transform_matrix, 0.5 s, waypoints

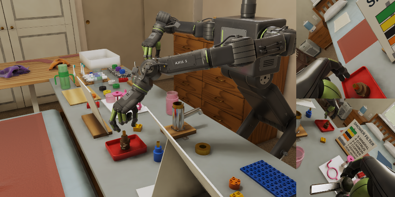R 395 -235 222, 1 0 -100, 92 40 1, 30, tips 16 23 124, 24 68 125, 7 68 125, -10 43 56, -22 42 50. L 696 135 101, -1 0 -100, -100 -1 1, 44, tips 16 -17 124, 24 -76 125, 7 -77 125, -10 -41 65, -21 -40 59. Base. Camera 975 949 546, -39 -84 -37, -90 43 -4
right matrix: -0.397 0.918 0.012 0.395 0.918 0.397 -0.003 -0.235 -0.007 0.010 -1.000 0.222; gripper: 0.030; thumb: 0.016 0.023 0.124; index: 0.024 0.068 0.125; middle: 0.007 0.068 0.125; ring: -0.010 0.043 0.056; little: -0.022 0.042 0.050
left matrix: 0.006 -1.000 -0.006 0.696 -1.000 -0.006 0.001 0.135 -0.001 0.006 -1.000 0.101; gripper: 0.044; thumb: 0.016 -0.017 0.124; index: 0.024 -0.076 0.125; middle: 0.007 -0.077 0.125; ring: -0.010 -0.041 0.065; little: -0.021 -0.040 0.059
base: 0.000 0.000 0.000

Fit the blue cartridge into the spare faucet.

right matrix: -0.397 0.918 0.012 0.395 0.918 0.397 -0.003 -0.234 -0.007 0.010 -1.000 0.223; gripper: 0.015; thumb: 0.017 0.051 0.115; index: 0.023 0.056 0.121; middle: 0.006 0.054 0.120; little: -0.021 0.041 0.051
left matrix: 0.111 -0.994 0.000 0.634 -0.994 -0.111 0.003 0.210 -0.003 0.000 -1.000 0.164; ring: -0.010 -0.040 0.066; little: -0.021 -0.039 0.060
